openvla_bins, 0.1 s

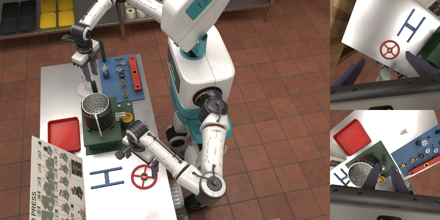R -330 -154 1489, -2 57 82, 48 -71 51, 35. L -94 220 1316, -1 57 82, -77 -53 36, 128. Base. Camera 1409, 1 -57 -82

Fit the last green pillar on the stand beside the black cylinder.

127 113 130 130 126 129 85 128 128 128 128 128 128 255 128 128 128
